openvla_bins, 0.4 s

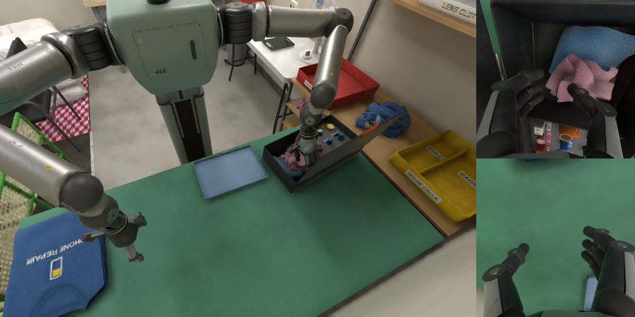R -313 256 670, -1 59 81, -36 -76 55, 88, tips 0 -54 145, 23 51 147, 0 52 147, -23 52 147. L 275 16 913, 9 71 69, -49 -57 65, 39, tips 0 29 145, 23 -27 146, 0 -28 146, -23 -28 146. Base. Camera 820, 0 -59 -81

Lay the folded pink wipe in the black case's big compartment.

128 128 128 128 128 128 178 128 128 128 128 128 128 128 128 128 128 128 128 119 104 110 142 122 132 105 128 130 128 128 127 128 128 127 128 128 127 128 128 128 128
